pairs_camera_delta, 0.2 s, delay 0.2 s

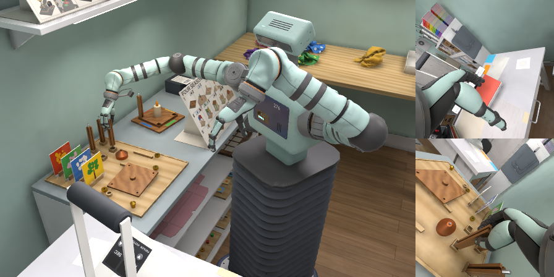R -432 -58 1702, 0 84 55, -41 50 -76, 13, tips 12 27 104, 21 52 105, 6 53 105. L 51 3 946, 0 83 55, 83 -30 46, 81, tips 13 10 103, 18 -89 104, 3 -90 105. Base. Camera 1036, 0 -83 -55

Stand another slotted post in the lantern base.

R: position x=+61 y=-42 z=+45 rotation rx=+0.2 ry=-23.0 rz=-15.2 grip=-13 thumb thumb_x=+2 thumb_y=+19 thumb_z=-7 index index_x=-2 index_y=-10 index_z=-4 middle middle_x=-1 middle_y=-8 middle_z=-3 | L: position x=+1 y=-1 z=+0 | base forward=+0 left=+0 turn_left=+0.0
